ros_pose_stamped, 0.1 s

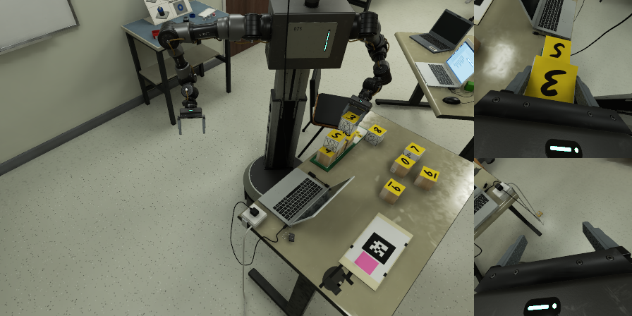R 272 -565 200, 77 4 -64, 5 -100 0, 110. L 218 267 214, 52 -53 -67, -72 -70 -1, 78. Base. Camera 1428 -369 1259, -67 2 -74, 3 100 0
right_pose: {position: {x: 0.2722, y: -0.5649, z: 0.1999}, orientation: {x: -0.906, y: -0.022, z: -0.423, w: 0.010}}
right_gripper: {position: 0.1100}
left_pose: {position: {x: 0.2176, y: 0.2674, z: 0.2142}, orientation: {x: 0.840, y: -0.357, z: 0.377, w: 0.157}}
left_gripper: {position: 0.0778}
base: {forward: 0.0000, left: 0.0000, turn_left: 0.000}

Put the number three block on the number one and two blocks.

right_pose: {position: {x: 0.2730, y: -0.5646, z: 0.1997}, orientation: {x: -0.906, y: -0.022, z: -0.423, w: 0.010}}
left_pose: {position: {x: 0.2239, y: 0.2547, z: 0.1732}, orientation: {x: 0.839, y: -0.360, z: 0.374, w: 0.162}}
left_gripper: {position: 0.0718}
base: {forward: 0.0000, left: 0.0001, turn_left: 0.000}
